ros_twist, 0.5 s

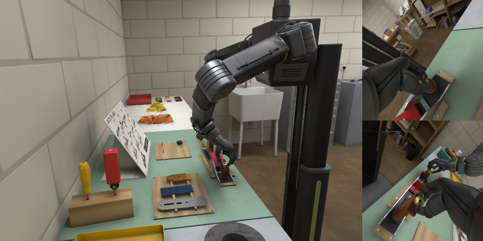R 323 -123 984, 0 -3 -100, -19 98 -3, 18, tips 11 25 103, 20 58 104, 5 53 104, -8 33 53, -17 33 48. L 283 126 925, 0 1 -100, 97 -23 0, 14, tips 19 -28 103, 19 -52 105, 5 -56 105, -8 -33 49, -18 -33 44. Base. Camera 421 1016 1357, 4 -96 -27, -100 -3 -3

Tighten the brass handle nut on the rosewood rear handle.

right_twist: {linear: {x: -0.003, y: 0.001, z: -0.001}, angular: {x: 0.00, y: -0.01, z: -1.77}}
right_gripper: {position: 0.003}
right_thumb: {thumb_x: 0.001, thumb_y: 0.003, thumb_z: -0.001}
right_index: {index_x: 0.000, index_y: 0.000, index_z: 0.000}
right_middle: {middle_x: 0.000, middle_y: 0.000, middle_z: 0.000}
right_ring: {ring_x: 0.000, ring_y: 0.001, ring_z: -0.007}
right_little: {little_x: -0.001, little_y: 0.002, little_z: -0.007}
left_twist: {linear: {x: 0.000, y: 0.000, z: 0.000}, angular: {x: 0.00, y: 0.00, z: 0.00}}
left_gripper: {position: 0.001}
left_thumb: {thumb_x: -0.002, thumb_y: 0.000, thumb_z: -0.001}
left_index: {index_x: 0.000, index_y: 0.000, index_z: 0.000}
left_middle: {middle_x: 0.000, middle_y: 0.000, middle_z: 0.000}
left_ring: {ring_x: -0.002, ring_y: -0.002, ring_z: -0.001}
left_little: {little_x: 0.000, little_y: -0.001, little_z: -0.002}
cmd_vel: {linear: {x: 0.000, y: 0.000}, angular: {z: 0.000}}
